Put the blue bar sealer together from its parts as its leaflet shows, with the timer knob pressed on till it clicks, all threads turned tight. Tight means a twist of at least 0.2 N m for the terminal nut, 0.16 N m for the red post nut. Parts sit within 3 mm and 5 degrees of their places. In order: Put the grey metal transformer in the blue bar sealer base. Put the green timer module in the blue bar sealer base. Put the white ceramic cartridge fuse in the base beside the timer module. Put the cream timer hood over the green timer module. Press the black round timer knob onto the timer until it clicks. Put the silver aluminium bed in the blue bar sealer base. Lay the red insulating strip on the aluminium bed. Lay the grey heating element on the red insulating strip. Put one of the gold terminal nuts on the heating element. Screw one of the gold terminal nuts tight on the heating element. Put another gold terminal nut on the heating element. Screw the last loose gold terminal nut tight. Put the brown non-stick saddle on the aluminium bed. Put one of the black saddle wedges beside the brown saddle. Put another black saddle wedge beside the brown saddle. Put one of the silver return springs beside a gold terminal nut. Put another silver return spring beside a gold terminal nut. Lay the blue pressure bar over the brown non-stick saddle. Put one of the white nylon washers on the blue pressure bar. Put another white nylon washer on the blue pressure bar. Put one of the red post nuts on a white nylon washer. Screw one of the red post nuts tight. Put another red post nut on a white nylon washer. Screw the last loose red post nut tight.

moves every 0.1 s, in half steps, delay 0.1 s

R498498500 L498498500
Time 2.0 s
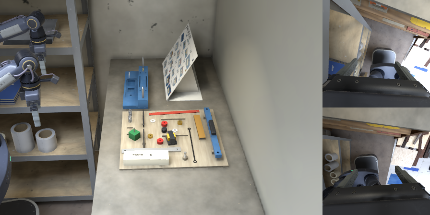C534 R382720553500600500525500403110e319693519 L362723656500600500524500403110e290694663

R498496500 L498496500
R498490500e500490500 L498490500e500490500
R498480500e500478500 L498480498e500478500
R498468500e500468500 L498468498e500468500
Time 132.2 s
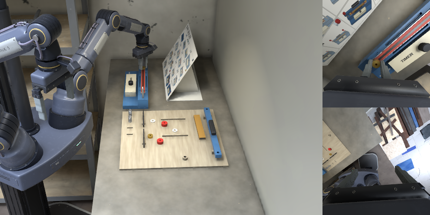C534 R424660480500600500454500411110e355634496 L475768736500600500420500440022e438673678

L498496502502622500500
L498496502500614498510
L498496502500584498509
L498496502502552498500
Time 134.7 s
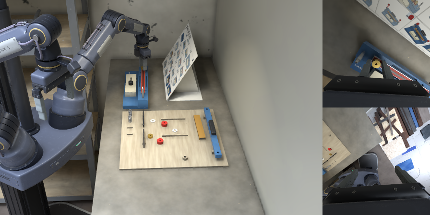C534 R424660480500600500454500411110e355634496 L475768737500600500560500420031e445673674

L498498498500380498500
L498498498500380500500
L498498498500380500500
L498498500500382500500
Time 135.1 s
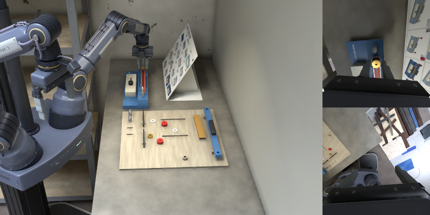C534 R424660480500600500454500411110e355634496 L475768737500600500600500497031e449674671

L496498500498380500500
L498498500500378498500
L498498498500378498500
L498498498500378500500
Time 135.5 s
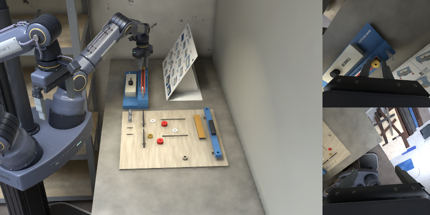C534 R424660481500600500454500411110e355634496 L475768737500600500566500575031e453676669

L498498498500380500500
L498498500500380500500
L498498500500380500500
L498498500500380500500
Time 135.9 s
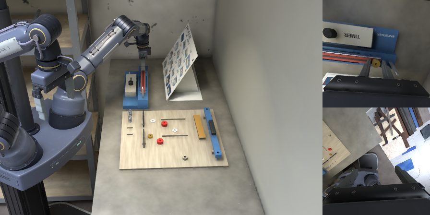C534 R424660480500600500454500411110e355634496 L475768737500600500483500599031e457678667

L498498498500378498500
L498498498500386498480
L496500498500416500500
L498498500500452500500
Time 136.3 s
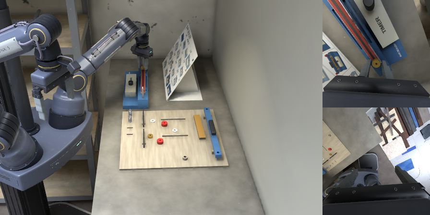C534 R424660480500600500454500411110e355634496 L475768737501600500415500553031e460680665

L498498500500476500500
hold
hold
hold
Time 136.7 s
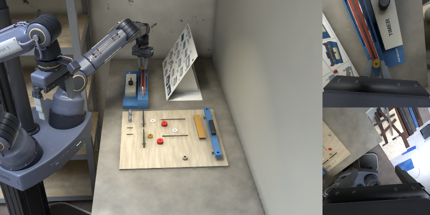C534 R424660480500600500454500411110e355634496 L475768737500600500408500539022e461681665

hold
L498498498500550500500
L498498498500600500500
L498498498500622500500
L498498500500620500500
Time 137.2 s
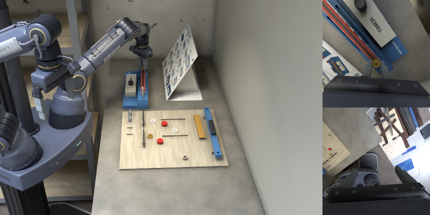C534 R424660480500600500454500411110e355634496 L475768737500600500435500576022e459680666

L496498500500620500500
L496498500500622500500
L496498500500622500500
L496498500500620500500
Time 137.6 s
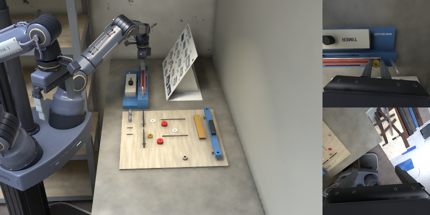C534 R424660480500600500454500411110e355634496 L475768736500600500518500598022e456677668

L498498500500620500500
L498496500500620498500
L498496502500620498500
L498496502502620500500
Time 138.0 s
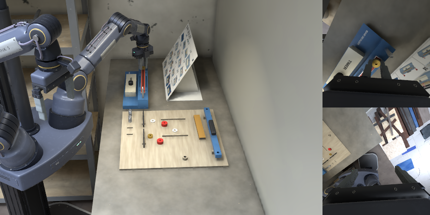C534 R424660480500600500454500411110e355634496 L475768736500600500588500548022e452675670

L498496502502622500500
L498496502502622498500
L498496502500620498500
L498496502500622500500
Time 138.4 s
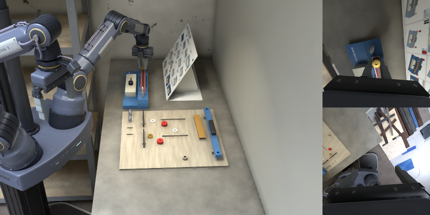C534 R424660480500600500454500411110e355634496 L475768736500600500593500463022e448674672

L500496502502622500500
L500496502502620498500
L500496502500622498500
L500496502500620498500
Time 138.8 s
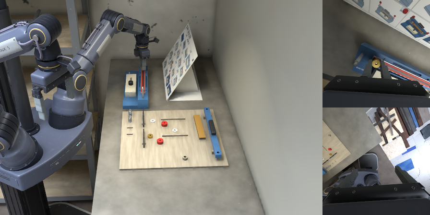C534 R424660480500600500454500411110e355634496 L475768736500600500529500404022e444673675

L500496500500620498500
L500496500502620498500
L500496500502622498500
L500496500500620498500
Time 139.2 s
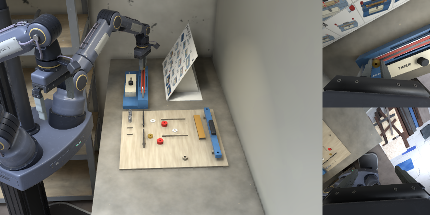C534 R424660481500600500454500411110e355634496 L475768737500600500444500417022e440673677

L500496500500622498500
L500496498500624498500
L500496498500622498500
L498496498500614498510
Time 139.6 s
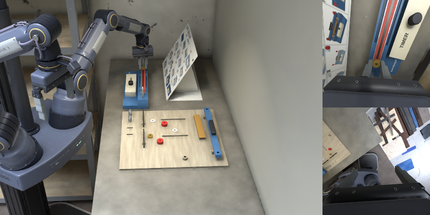C534 R424660481500600500454500411110e355634496 L475768737500600500400500492022e436673679

L498496498500586498509
L498496498500550498500
L498496498500522498500
hold
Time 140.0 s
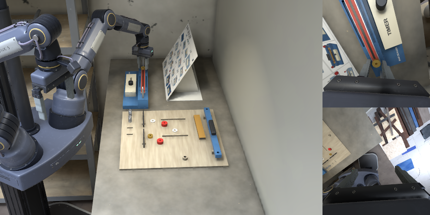C534 R424660480500600500454500411110e355634496 L475768737500600500410500544032e433673681

L498498500500500500500
hold
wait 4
L496500498
hold
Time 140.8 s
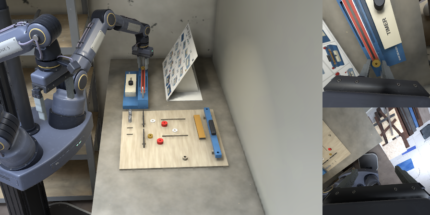C534 R424660480500600500454500411110e355634496 L475768737500600500411500545031e433674681

L498498498
hold
hold
L498498498500450500500
L498498498500402500500
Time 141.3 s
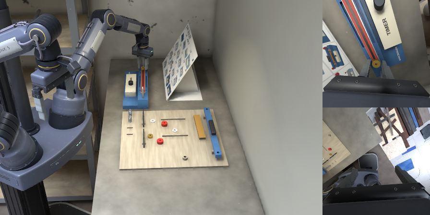C534 R424660480500600500454500411110e355634496 L475768737500600500409500542031e433673681

L500498498500380500500
L498498500500380500500
L498498500500378500500
L498498498500378500500
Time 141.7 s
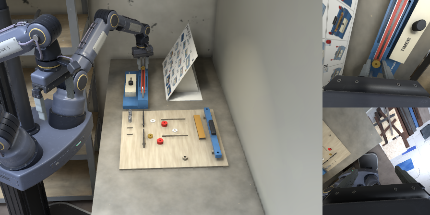C534 R424660480500600500454500411110e355634496 L475768737500600500409500458031e436673679

L498498498500380500500
L498498498500378500500
L498498500500378500500
L498498500500380500500
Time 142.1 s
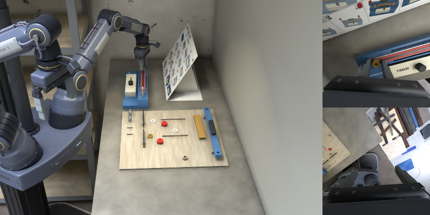C534 R424660480500600500454500411110e355634496 L475768736500600500475500403031e440672676

L498498498500378500500
L498498498500378500500
L498498498500380500500
L498498500500380498500
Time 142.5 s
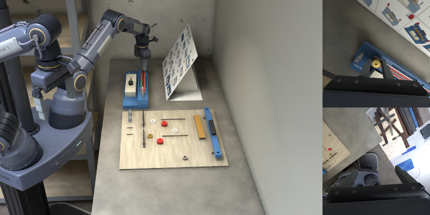C534 R424660480500600500454500411110e355634496 L475768736500600500561500421031e445673674

L498498500500382498500
L498498500500378500500
L498498498498380500500
L498498498498378500500
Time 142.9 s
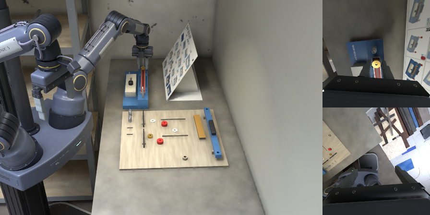C534 R424660480500600500454500411110e355634496 L475768737500600500600500496031e449674671

L496498498500378500500
L498498498500380500500
L498498498500378500500
L498498500500380500500
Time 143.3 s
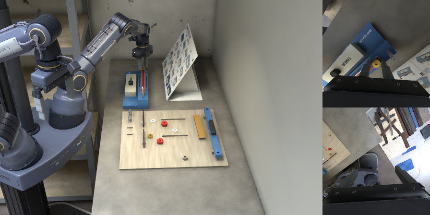C534 R424660480500600500454500411110e355634496 L475768736500600500566500575031e453676669

L498500500500380500500
L498498500502380500500
L498498498500378500500
L496498498500378498500
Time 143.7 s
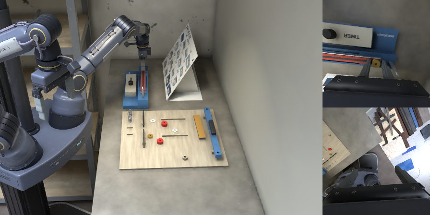C534 R424660480500600500454500411110e355634496 L475768737500600500483500599031e457678667

L498498500500378500500
L498498500500384500480
L498498498500416500500
L498498498500448500500
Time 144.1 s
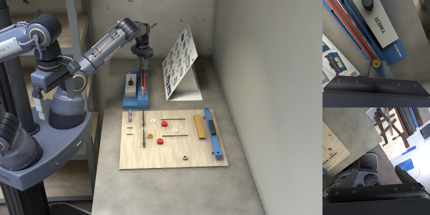C534 R424660480500600500454500411110e355634496 L475768737500600500415500553031e460680666

L498498500500478500500
hold
hold
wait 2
L498498498500550500500
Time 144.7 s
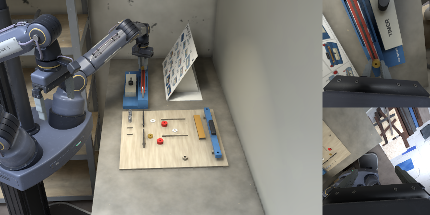C534 R424660480500600500454500411110e355634496 L475768737500600500408500539022e461681665

L498498498500598500500e492492503
L498498498500620500500
L498498498500620498500
L498498498500620498500
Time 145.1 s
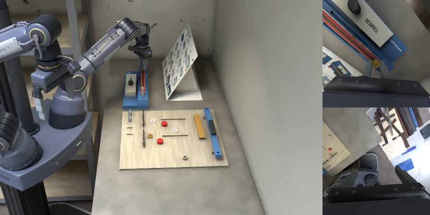C534 R424660480500600500454500411110e355634496 L475768737500600500444500583022e459680666

L498498498500620500500
L498498498500622500500
L498498498500620498500
L498498500500624498500
